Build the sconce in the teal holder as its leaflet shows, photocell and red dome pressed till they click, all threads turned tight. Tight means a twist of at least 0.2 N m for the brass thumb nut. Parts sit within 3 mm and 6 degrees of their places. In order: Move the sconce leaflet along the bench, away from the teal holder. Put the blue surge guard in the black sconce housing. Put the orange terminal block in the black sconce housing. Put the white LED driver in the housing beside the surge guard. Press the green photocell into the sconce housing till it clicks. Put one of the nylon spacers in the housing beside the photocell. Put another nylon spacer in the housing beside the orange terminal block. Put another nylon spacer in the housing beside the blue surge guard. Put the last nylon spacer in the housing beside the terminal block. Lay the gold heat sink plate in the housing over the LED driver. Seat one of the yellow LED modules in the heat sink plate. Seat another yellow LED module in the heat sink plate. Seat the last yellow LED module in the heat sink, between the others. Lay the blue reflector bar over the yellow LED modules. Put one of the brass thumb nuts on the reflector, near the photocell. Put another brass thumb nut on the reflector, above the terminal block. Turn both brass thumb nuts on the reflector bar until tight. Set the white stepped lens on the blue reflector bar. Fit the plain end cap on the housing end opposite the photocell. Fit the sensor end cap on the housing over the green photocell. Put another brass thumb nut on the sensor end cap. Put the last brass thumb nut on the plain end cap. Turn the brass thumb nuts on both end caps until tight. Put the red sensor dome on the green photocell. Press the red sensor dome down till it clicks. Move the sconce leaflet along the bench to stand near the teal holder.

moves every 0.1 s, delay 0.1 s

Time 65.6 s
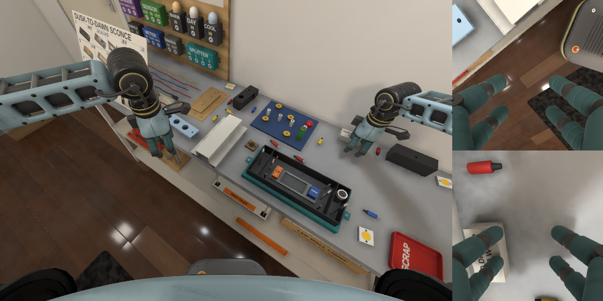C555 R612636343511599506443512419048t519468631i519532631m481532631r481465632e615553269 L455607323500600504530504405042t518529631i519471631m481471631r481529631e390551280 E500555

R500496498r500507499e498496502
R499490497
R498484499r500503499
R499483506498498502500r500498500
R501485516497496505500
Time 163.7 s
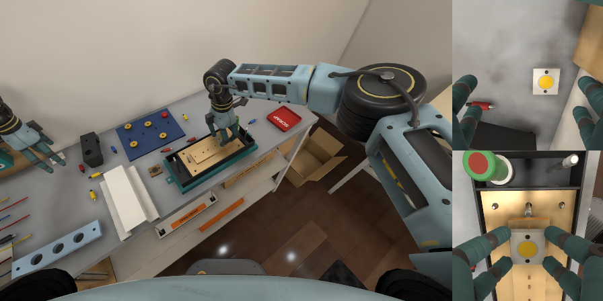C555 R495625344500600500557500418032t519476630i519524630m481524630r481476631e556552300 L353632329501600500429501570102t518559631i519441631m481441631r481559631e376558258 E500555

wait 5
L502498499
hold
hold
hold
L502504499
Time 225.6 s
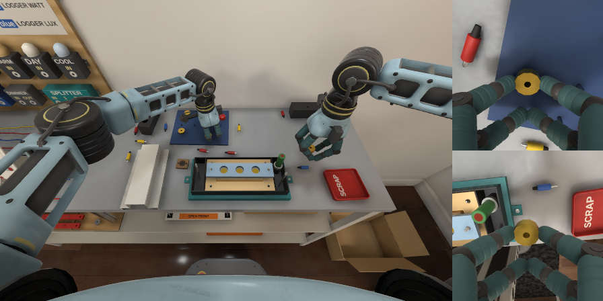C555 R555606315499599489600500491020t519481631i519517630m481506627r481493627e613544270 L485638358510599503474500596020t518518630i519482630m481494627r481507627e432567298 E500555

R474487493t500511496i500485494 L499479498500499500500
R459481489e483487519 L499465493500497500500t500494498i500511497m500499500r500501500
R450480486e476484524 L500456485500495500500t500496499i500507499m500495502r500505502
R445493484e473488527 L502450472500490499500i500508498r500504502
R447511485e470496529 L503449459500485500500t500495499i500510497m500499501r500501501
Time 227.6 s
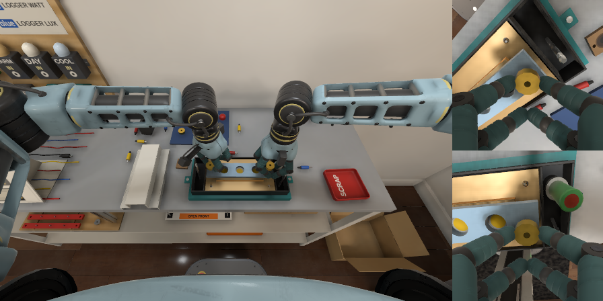C555 R529618309499599490600500491020t519482631i519517630m481506627r481493627e598544285 L489619317507599508425500566020t518518631i519482631m481494627r481507627e412555294 E500555

L499500499
Lt500496499
R500500499
R500502499 L500501499501500502500
R501504499 L501503499501500503500
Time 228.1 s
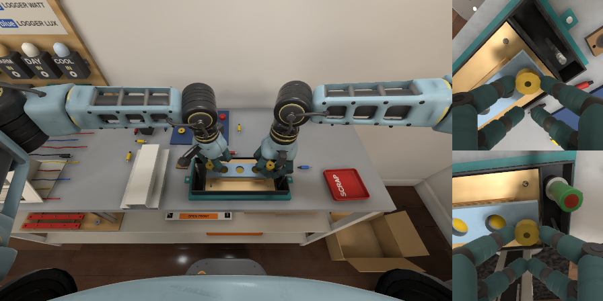C555 R529618309499599490600500492020t519482631i519517630m481506627r481493627e598544285 L489619317507599508425500566021t518519631i519481631m481489629r481511629e411555294 E500555

R501506499 L501505499
R501506499 L500506499
R500506499 L500506499
R499506499 L499506498
hold
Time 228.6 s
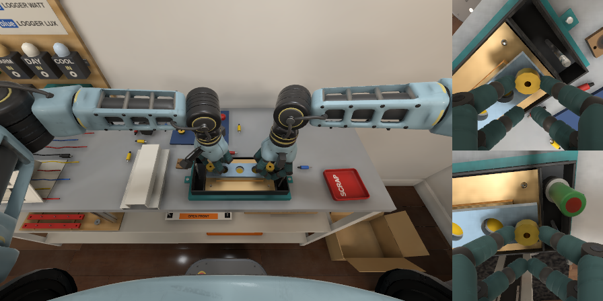C555 R530621309499599490600500492020t519481631i519517630m481506627r481493627e598545286 L489621317505600509425498566021t518519631i519481631m481489629r481511629e413555295 E500555

hold
R500499499 L500499499t500494498i500510497m500502499r500498499
hold
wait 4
R500500498500504500500 L500500499500504499500t500495499i500507498m500498501r500501501
R499500499499511500500 L500500499500511498500i500508497m500499500r500501500
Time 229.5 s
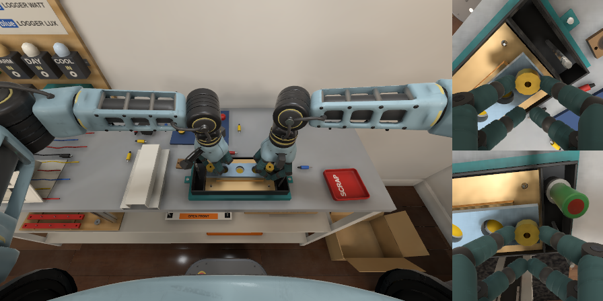C555 R530621309499599490600500491020t519482631i519518630m481506627r481493627e598546286 L490621317505600509425498566021t518518631i519482631m481491628r481510628e413556295 E500555

R496500500499529500500 L502500496499528498500
R494500501499546500500 L503500494499546499500
R493500502500559500500t500511496i500484494m500496498r500505498 L503500492500559500500t500495498i500510497m500501500r500499500
R493500504500564500500e500497499 L502500490500564500500t500493497i500512496m500503499r500497499
R494500506500565500500 L501500490500565500500t500492497i500514495m500505498r500495498
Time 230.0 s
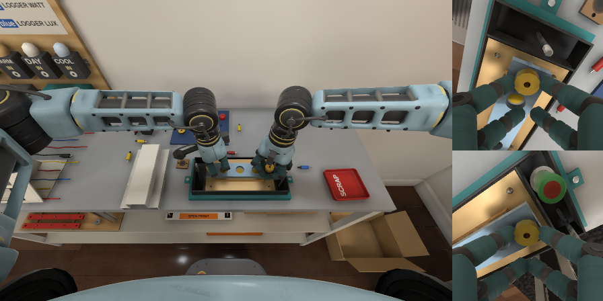C555 R527621310493599491580500441020t519481631i519517630m481506627r481493627e599546285 L491621315510599503471500596021t518518631i519481631m481490628r481510628e412556295 E500555

R495500507500565500500i500484494m500495498 L499500490500565500500t500491497i500517494m500506497r500494497
R497500508500565500500t500512496 L497500490500565500500t500489496i500520492m500508496r500492496
R498500508499565500500 L495500491500565500500t500488496e502497501
R500500508499565500500i500483493 L494500492500565500500
R502500508500562499500 L493500493500562500500
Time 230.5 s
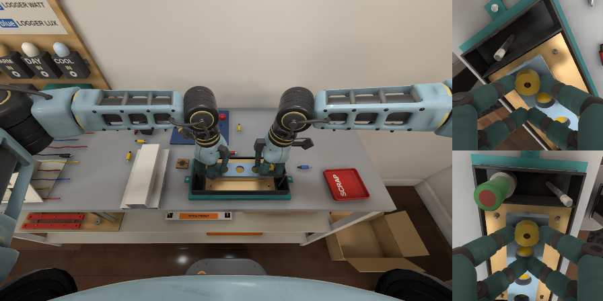C555 R526621313489599500498500400020t518482631i519517630m481506627r481493627e599545285 L490621311508599494562500579020t518518630i519482631m481494626r481506626e412556295 E500555

R502500505500544499500 L494500495500544500500
R501500502500523500500
L499500499500508500500
Rt500510497i500484494m500496498r500504498
Lt500489496i500518493m500505498r500495498
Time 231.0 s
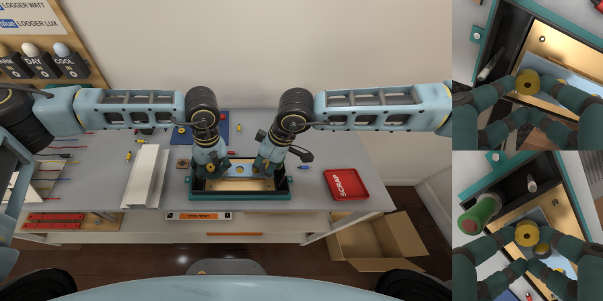C555 R526622315490599505451499413020t518482631i519517630m481506627r481493627e599545285 L488622309504599491591500541019t518518630i519482631m481494626r481506626e413556295 E500555

hold
R500499499500495500500t500505498i500492497m500498499r500502499 L500499500500494500500t500494498i500509497m500502499r500498499
R499499497500485500500t500501500i500501500m500499500r500501500 L502499500500484500500t500499500i500501500m500500499r500500499
R499498495500468500500t500498500i500502500m500502500r500498500e500499500 L504498502500468500500t500502500i500498500m500498500r500502500
R499497492500449500500t500496500i500503500m500504500r500496500e500498500 L505498504501449500500t500503500i500497500m500497500r500503500
R500497490501434500500m500503500r500497500e500499500 L506498507501435500500
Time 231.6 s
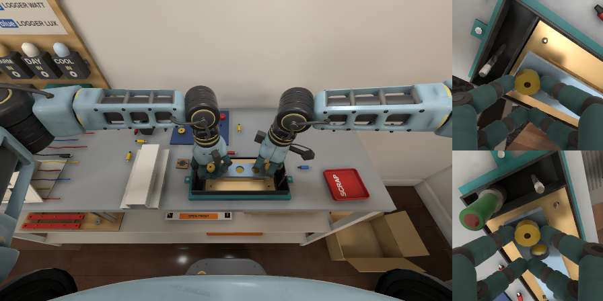C555 R526621315490599503465499406023t518480631i519520631m481507627r481492627e599545285 L489621310505599491584500555023t518519631i519480631m481493626r481508627e413556295 E500555

R501498488501427500500t500499500e499502501 L505498508501427499500
R503499489500425500500t500501500m500508502r500493502e498502502 L503499509500425499500m500496501r500504501
R505500490500425500500t500501500m500510503r500491503 L501499510500425499500m500492503r500508503
R507501492500424501500 L498501510500425499500
R509501493500424501500 L496501509500424499500m500493502r500507502
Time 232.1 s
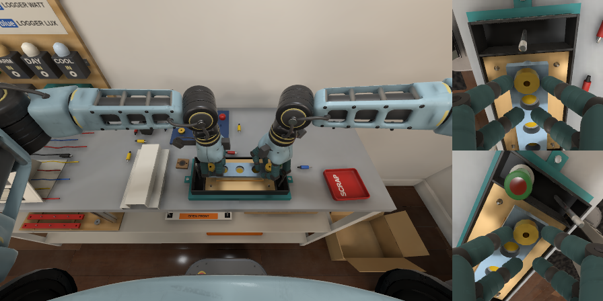C555 R527621311492599493562500422027t518478631i519522631m481515629r481485629e599545285 L491621314510599501497499600027t518521631i519478631m481488628r481513628e412556295 E500555

R508501494500437501500 L496502507500437500500m500495501r500504501e502499501
R505501496500461500500r500498500 L497501504500461500500m500496501r500503501
Rm500501500r500499500 Lt500501500m500497501r500503501
hold
Lm500498501r500502501
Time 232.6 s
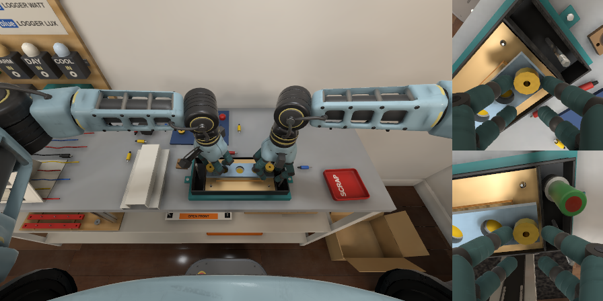C555 R530621309498599489599501489027t518478631i519522631m481519630r481480630e598546286 L490622317507599508427500568027t518521631i519478631m481480630r481520630e412556295 E500555

hold
R499499500500502500500t500504501i500496501m500497501r500503501 L500499498500502500500t500496500i500505500m500504500r500496500
R498499500501511500500 L501499497500510500500m500504500r500496500
R496499501501523500500t500499500i500496500 L501499495500523500500t500496500m500504500r500496500
R494500502501543499500t500504498i500494498m500495498r500505498e500498500 L502499493499542500500t500497499i500506498m500505499r500495499
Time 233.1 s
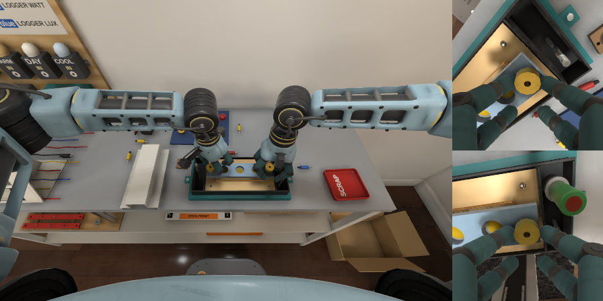C555 R529621309498599489599500483024t518480632i519519632m481518631r481483631e598546286 L490621317508599508431500572023t518520631i519480631m481482631r481518631e412556295 E500555

R492500504500559500500t500512495i500485494m500486494r500514494e499497500 L503499491499559500500t500490496i500518493m500516494r500484494
R491500505500570500500t500518493i500477489m500478489r500522489 L503499489500570500500t500482492i500528486m500525487r500475487
R492499507500574500500t501517493i500475488m500480490r500520490 L501499488500575500500t500482492i500529485m500522487r500477487
R494499508500575500500t501517494i500474488r500513494 L498499488500576500500t500482493i500528486m500515492r500485492
R496499509500576500500t500516495i500476489m500488495r500511495e499495500 L496499489500576500500t500483494i500527488m500513494r500487494
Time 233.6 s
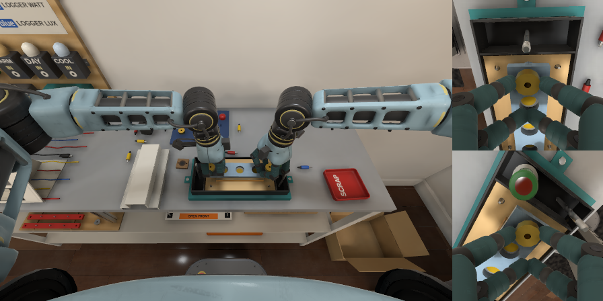C555 R526621311491599495548500412019t518483630i519518631m481506626r481495626e599545285 L491621313510599498514500599019t518518630i519482630m481495626r481505626e412556294 E500555

R499499510500576500500t500515494m500490495r500510495 L494499490500576499500t500484494i500526488m500512494r500488494
R501499509500572500500t500513495i500478491m500491496r500508496 L493499491500571499500i500524489m500511494r500489494
R501499507501551500500t500512496i500481492m500494497r500506497 L494499494500551500500t500486495i500523490m500509495r500490495
R501499503501527500500t500510497i500483494m500496499r500504499 Lt500487495i500521491m500508496r500492496
Rt500509497i500484494m500497499r500502499 Lt500488496i500520492m500507497r500493497
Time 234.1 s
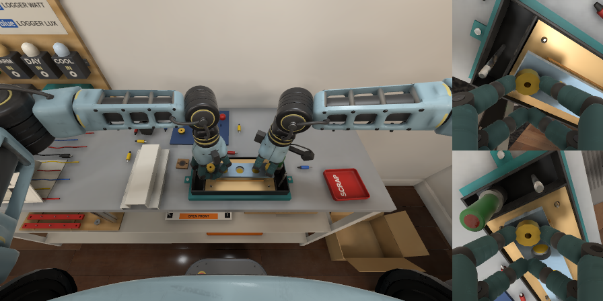C555 R526621315491599505454500411020t519483630i519518631m481506627r481494627e599544285 L488621309505599490590500544019t518517630i519482631m481494627r481506627e412556295 E500555

Rt500508498i500486495m500498500r500502500 L499499498500502500500t500489496m500506497r500494497
Rt500507498i500487496m500499500r500501500 Li500519493
Rt500506498i500488496m500500499r500499500 Lt500491497i500516494m500503499r500497499
Rt500505498i500489496m500501500r500498500 Lt500490497i500517494m500504498r500496498
R499499498500493500500t500503499i500495498r500499500 L500499499500494500500t500495498i500509497m500502499r500498499
R498499497500483500500t500501500i500499500m500499500r500501500 L502499500500483500500t500499500i500500499m500501500r500499500
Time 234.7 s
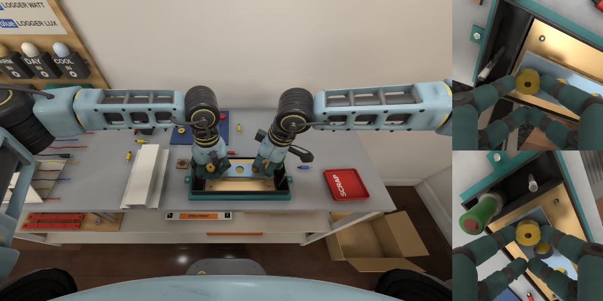C555 R526621316491599505451500413021t519482631i519519631m481507628r481492628e599544285 L488621309504599490592500540020t519518630i519482631m481494627r481506627e413556295 E500555

R498498495500466500500t500498500i500502500m500502500r500499500 L504498502500466500500t500502500i500498500m500498500r500502500e500498500
R498497492500448500500t500496500i500504500m500504500r500497500 L505497504501447500500t500503500i500497500m500497500r500503500e500496500
R500497489500434500500t500496500r500496501 L505497507501434500500i500498500
R502498488500427500500t500498500 L505498509500427500500
R504499489500425500500i500499500m500508502r500492502e497501502 L503499510500425500500t500499500m500492502r500508502
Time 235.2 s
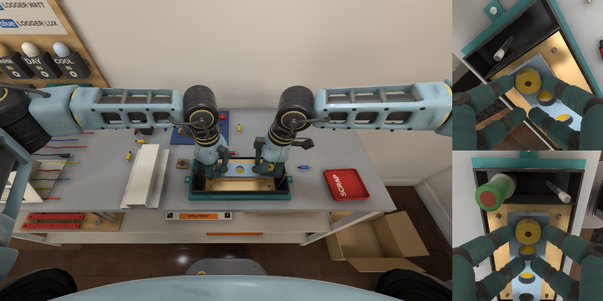C555 R526621313490599499513500401029t519478631i519523631m481511628r481489628e599545285 L490621311509599495549500587027t519521630i519479631m481491627r481509627e412555295 E500555

R505500490500424500500m500509503r500491502 L501500510500424500500t500500501m500490503r500510503
R507501492500424500500m500508503r500492502 L498501509500424500500m500490503r500510503
R509502493500424500500m500506501r500495501 L496502509500424500500t500501500r500507502
R508502495500438500500m500503501r500497501 L495502507500438500500m500496501
R505501496500461500500m500502500 L497501504500461500500
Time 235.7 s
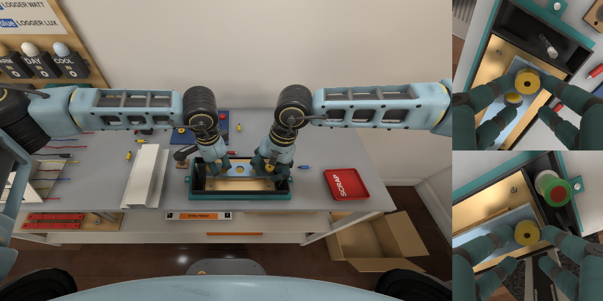C555 R529621309496599490595500468028t519478631i519522631m481520631r481480631e599546285 L490621316508599505443500582027t519522631i519478631m481480630r481520631e412555295 E500555

R502500498
Rm500501500r500499500 Lr500501500
hold
hold
R498499500500512500500t500505500i500495500m500496500r500505500 L500500497501512500500t500496500i500505500m500504500r500496500e500497500
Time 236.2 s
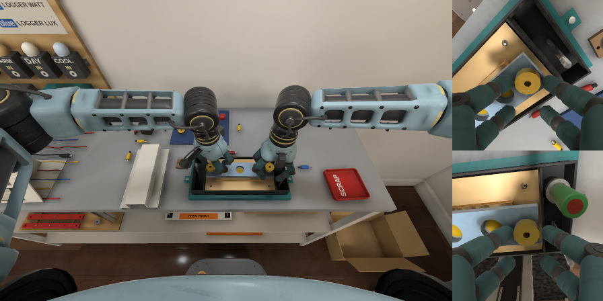C555 R530621309499599490600500491028t519478631i519522631m481522631r481478631e598546286 L489621317507599507426500567028t519522631i519478631m481479631r481522631e412556295 E500555

R496499500500525500500 L502500496501525500500
R493500501500545500500t500502500m500496500e499496500 L503500493500545500500t500496500m500504500r500496500
R492500503500560500500t500504498i500493497m500495498r500505498 L503499491500560500500t500497499i500506498m500505498r500495498
R492500505500570500500t500512495i500481492m500484493r500516493 L502499489500570500500t500489496i500518493m500516494r500484494
R493499507500574500500t500518492i500472486m500475488r500525487 L501499488500574500500t500482492i500528486m500525487r500475487
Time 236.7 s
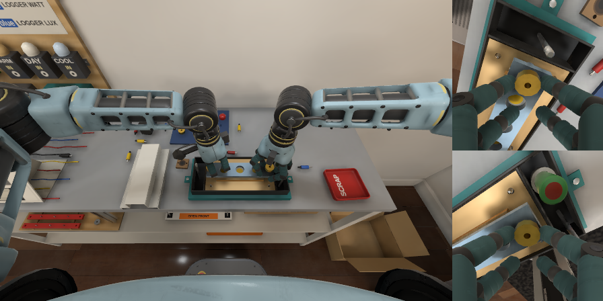C555 R527621310494599492581500441021t518481631i519518631m481516630r481485630e598545286 L490621315510599503471500596022t519519631i519481631m481485630r481516630e412555295 E500555

R494499508500575500500t500518493i500472486m500478489 L498499488500576500500t500482492i500529485m500522488r500478488
R496499509500576500500t500519493i500471486m500485493r500514493 L496499489500576500500t500482493i500528487m500514493r500485493e502497501
R499499510500576500500t500517494i500472487m500487494r500513494 L494499490500576500500t500483493i500527487m500512494r500487494
R501498509500572500500t500516494i500473487m500488494r500512494e497493501 L493499491500572500500t500484494i500526489m500512495r500488495
R501499506500551500500t500515494i500475489m500490495r500510495e498495501 L494499494500551500500i500524489m500511495r500490495
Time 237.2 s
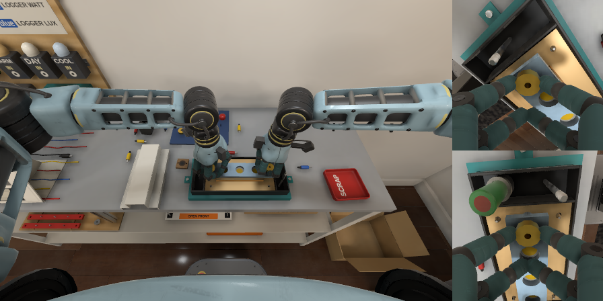C555 R526622314490599502483500401019t518483630i519518631m481506627r481495627e599545285 L489622310507599493573500569019t519518630i519482631m481494626r481505627e412555295 E500555

R500499503501527500500t500513495i500478490m500493496r500508496 L496499496500527500500t499486495i500523490m500509495r500491495
Rt500511496i500480491m500495497r500506497 Lt499487495i500521491m500508496r500492496
Rt500510497i500481493m500496498r500505498 Lt499488496i500520492m500506497r500494497
Ri500482493r500504498 Li500519493m500505498r500495498
Rm500496498 Lt500489497i500518493
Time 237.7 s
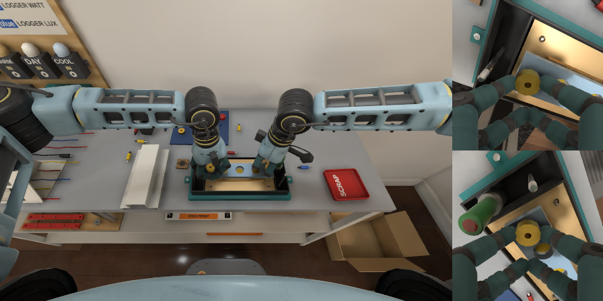C555 R526622315491599506451500413020t518482630i519518631m481507627r481494627e599544285 L488622309504599490592500540019t518518630i519482631m481494627r481506627e413555295 E500555

R499499499500497500500t500505498i500491497m500498499r500502499 L500499499500497500500t500494498i500509497m500503499r500497499
R499499499500494500500t500500499i500499500m500499500r500501500 L501499499500493500500t500500499i500500499m500501500r500499500
R499498497500479500500t500498500i500502500m500502500r500498500 L503498501500479500500t500502500i500498500m500498500r500502500
R498497493500457499500t500497500i500503500m500504500r500497500 L505497503500457500500t500503500i500497500m500497500r500503500
R499497490500438499500t500497500m500503500r500497500 L506497506500438500500
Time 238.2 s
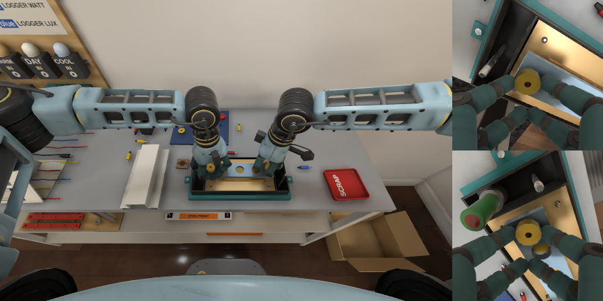C555 R526621315490599504463500407024t518481630i519521631m481508627r481493627e599544285 L489621309505599491585500552024t519520630i519480631m481492628r481508628e413555295 E500555

R500498488500428500500 L505498507500428500500
R502499488500425500500t500500501m500506502r500492502e499502501 L504499509500425500500t500499500m500494501r500506501
R504500489500424500500m500508503r500490503e498502502 L502500509501425500500t500499500m500491502r500509502
R506501491500424500500t500500501m500509503r500490503e496501503 L500500510501425500500t500500501m500491503r500510503
R508501492500424500500m500507502r500493502e496502503 L497501509501425500500m500492502
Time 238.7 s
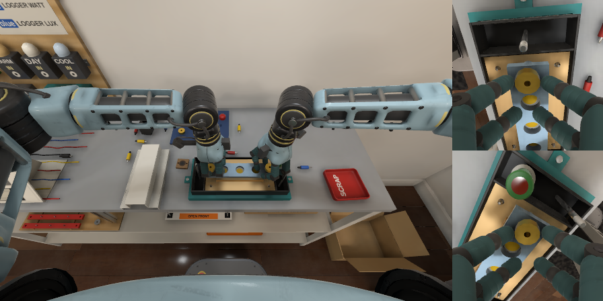C555 R527621311492599494562500422027t518479631i519522631m481516629r481484629e599545285 L491621313510600500497500600026t519521630i519478631m481485629r481515629e412555295 E500555

R508502494500438500500t500499500 L497501507500437499500r500505501
R505501496500462500500m500503501 L497501504500461499500m500497501r500503501
R502500498r500498501 Lm500498501
R500499499500495500500
Rr500499500
